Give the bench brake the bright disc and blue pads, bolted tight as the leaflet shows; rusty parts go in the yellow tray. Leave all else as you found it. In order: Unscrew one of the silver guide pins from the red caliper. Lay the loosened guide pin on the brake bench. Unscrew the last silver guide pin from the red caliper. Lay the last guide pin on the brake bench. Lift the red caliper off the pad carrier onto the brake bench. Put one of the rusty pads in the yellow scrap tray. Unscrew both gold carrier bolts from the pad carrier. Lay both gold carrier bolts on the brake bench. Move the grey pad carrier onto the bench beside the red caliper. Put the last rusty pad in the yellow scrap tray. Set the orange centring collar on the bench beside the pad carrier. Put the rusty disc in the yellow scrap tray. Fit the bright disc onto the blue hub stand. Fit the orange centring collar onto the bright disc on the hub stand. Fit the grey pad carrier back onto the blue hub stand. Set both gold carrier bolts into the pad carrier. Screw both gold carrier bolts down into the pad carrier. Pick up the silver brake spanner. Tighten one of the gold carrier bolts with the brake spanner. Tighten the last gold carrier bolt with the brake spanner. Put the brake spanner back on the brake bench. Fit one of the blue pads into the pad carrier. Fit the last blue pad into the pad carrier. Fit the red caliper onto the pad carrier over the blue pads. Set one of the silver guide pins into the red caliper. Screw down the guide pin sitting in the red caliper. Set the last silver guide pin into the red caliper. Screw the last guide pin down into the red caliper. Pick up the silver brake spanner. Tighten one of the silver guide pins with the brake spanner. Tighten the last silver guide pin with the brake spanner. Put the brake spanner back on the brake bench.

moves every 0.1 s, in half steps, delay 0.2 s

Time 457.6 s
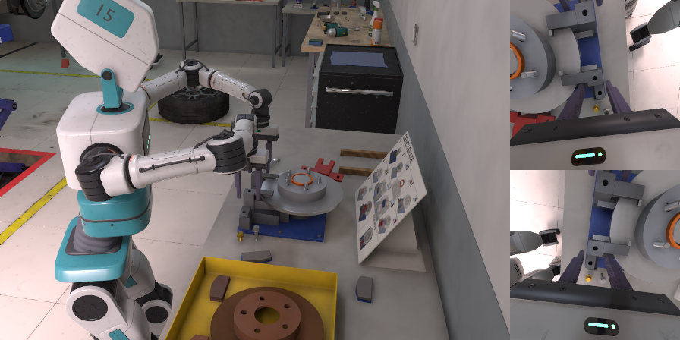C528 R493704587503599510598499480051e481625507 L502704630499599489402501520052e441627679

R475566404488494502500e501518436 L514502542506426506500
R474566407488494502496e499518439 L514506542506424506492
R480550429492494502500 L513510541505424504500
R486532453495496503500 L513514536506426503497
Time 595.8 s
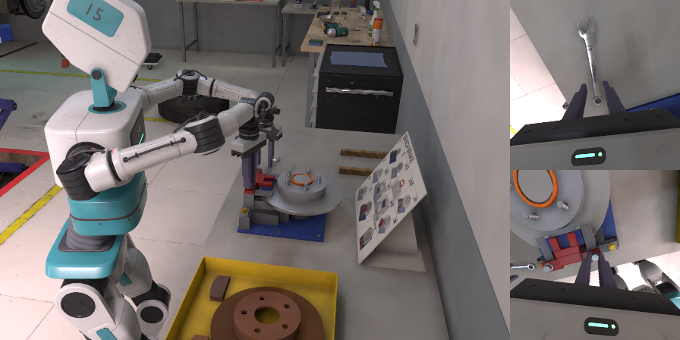C528 R494696593500600500443500418015e467620523 L508720676500600500591500458039e435638686

R502504499500566500500
R502504499500524500500
hold
hold
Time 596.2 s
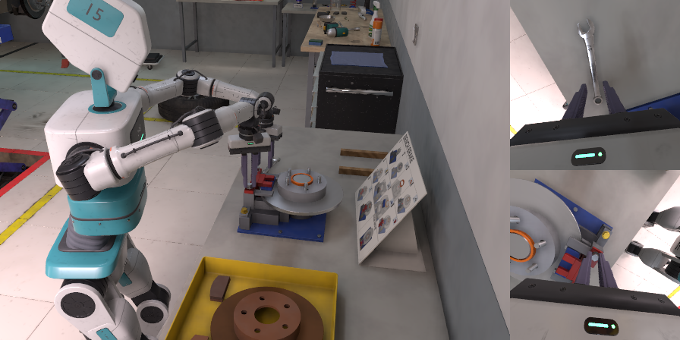C528 R494696593500600500401500484015e466616524 L508720676500600500591500458039e435638686

R500500500
hold
hold
hold
R500500500500500500510
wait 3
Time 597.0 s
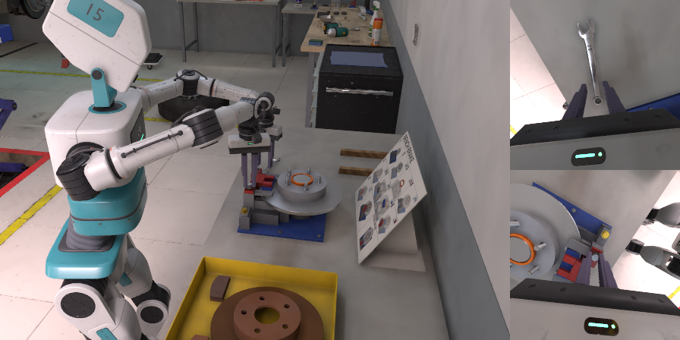C528 R494696593500600500401500486015e466616524 L508720676500600500591500458039e435638686

R500500500500496500500
R500502500500462500500
R502502499500416500500
R502502499500390500500
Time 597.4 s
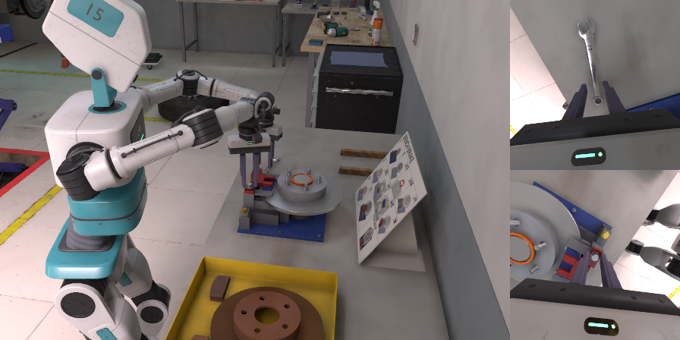C528 R494696593500600500402500481025e466616524 L508720676500600500591500458039e435638686

R500502500500384500500
R498500501500384500500
R500500500500384500500
R500500500500384500500
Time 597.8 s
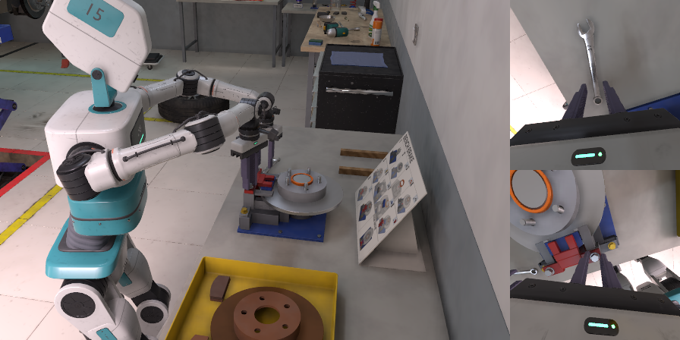C528 R494696593500600500437500423025e467619523 L508720676500600500591500458039e435638686

R500500500500386500500
R500500500500386500500
R500500500500384500500
R500500500500384500500
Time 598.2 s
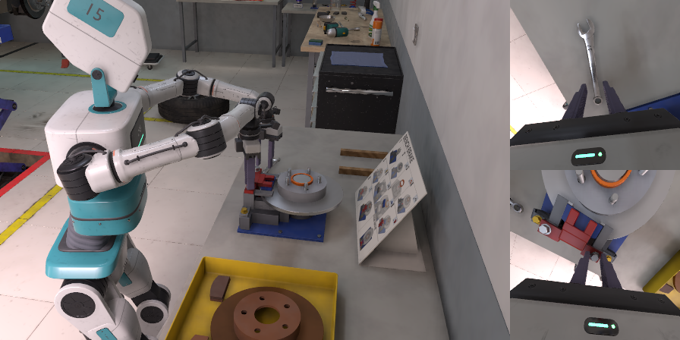C528 R494696593500600500529500404025e468622523 L508720676500600500591500458039e435638686

R500500500500384500500
R500500500500384500500
R500500500500384500500
R500500500500384500500
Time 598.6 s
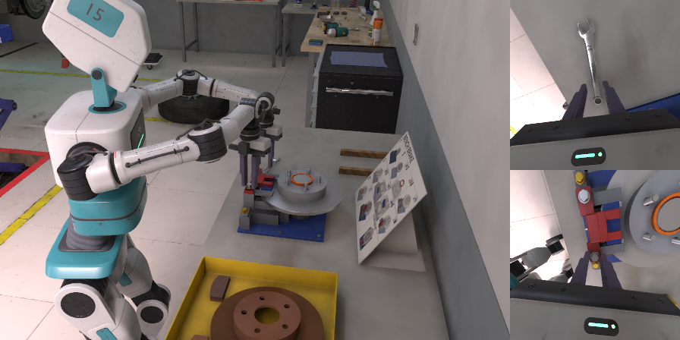C528 R494696593500600500592500461025e469625522 L508720676500600500591500458039e435638686

R500500500501384502500
R500500500500384500500
R500500500500386500500
R500500500500386500500
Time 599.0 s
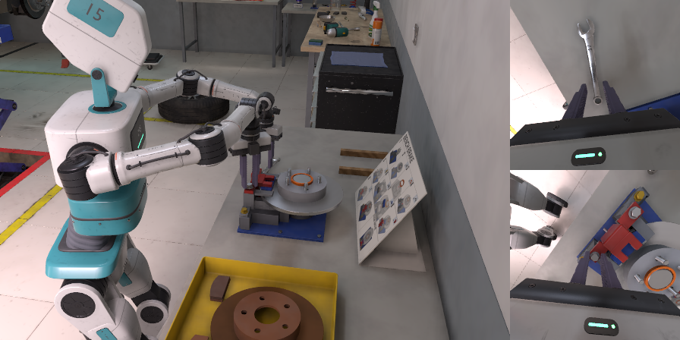C528 R494696593499600500589500546025e469627522 L508720676500600500591500458039e435638686

R500500500500384500500
R500500500500384500500
R500500500500384500500
R500500500500384500500
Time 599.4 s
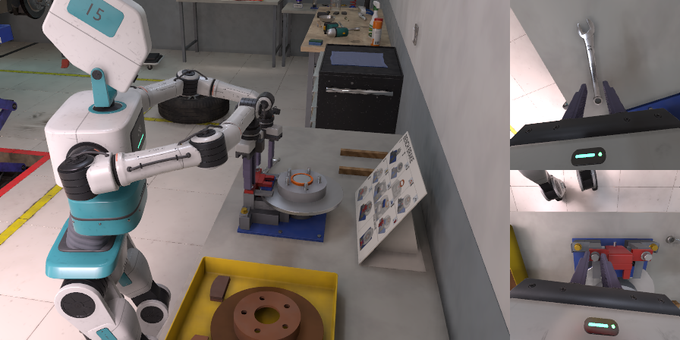C528 R494696593500600500523500597025e469629522 L508720676500600500591500458039e435638686

R500500500500388500474
R500500500499424498500
R500500500499468498500
hold
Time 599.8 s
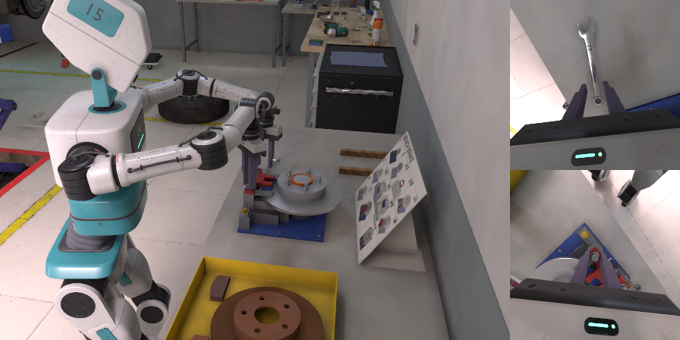C528 R494696593500600500444500583025e470630522 L508720676500600500591500458039e435638686

R502500499500504500500
R502500499500540500500
R502500499500586500500
R502500499500610500500
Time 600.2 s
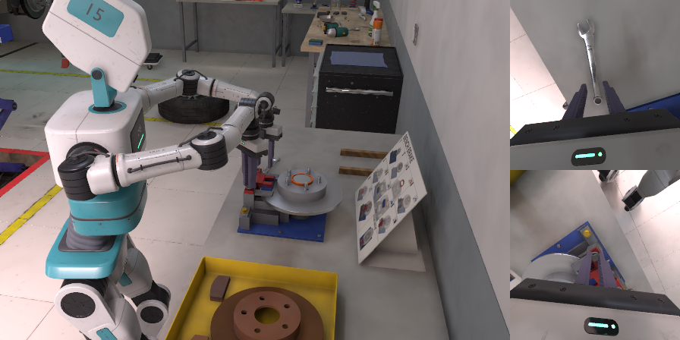C528 R494696593500600500442500581015e470630522 L508720676500600500591500458039e435638686

R502500499500616500500e498486501
R502500499500616500500
R502500499500616500500
R502500499500616500500
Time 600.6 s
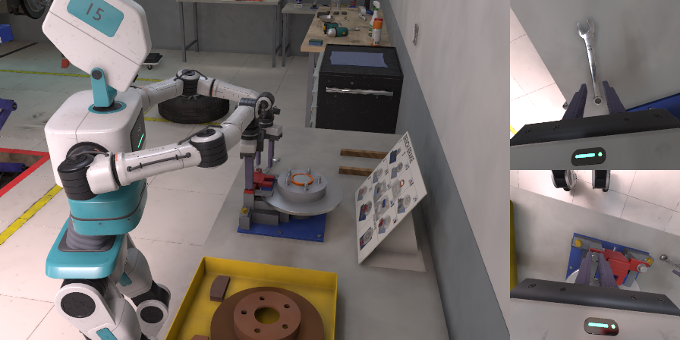C528 R494696593500600500519500598015e469629522 L508720676500600500591500458039e435638686

R502500499500616500500
R502500499500616500500
R502500499500616500500
R502500499500616500500
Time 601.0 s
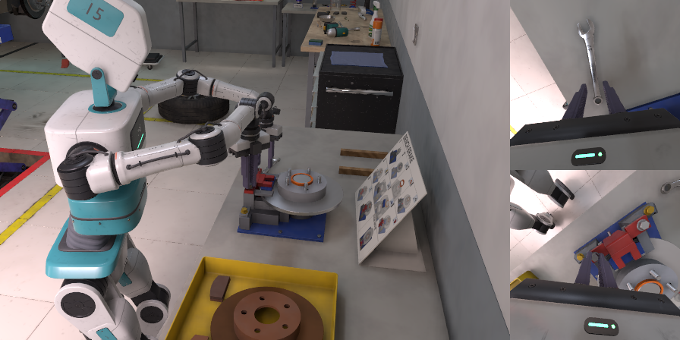C528 R494696593500600500587500549015e469627522 L508720676500600500591500458039e435638686

R502500499500616500500
R502500499500616500500
R502500499500616500500
R502500499500616500500
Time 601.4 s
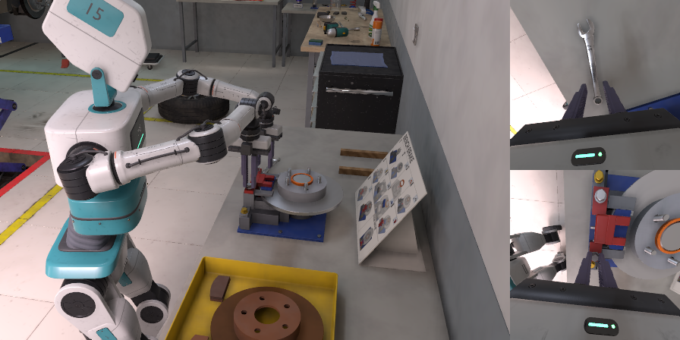C528 R494696593500600500597500475015e469626522 L508720676500600500591500458039e435638686

R502500499500616500500
R502500499500616500500e496482500
R502500499500616500500
R502500499500616500500
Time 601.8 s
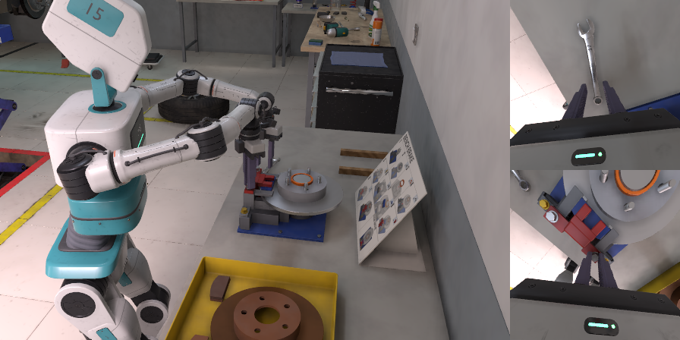C528 R494696593500600500543500410015e468624523 L508720676500600500591500458039e435638686

R502500499499616498500
R502500499499616498500
R502500499500616500500
R502500499500616500500
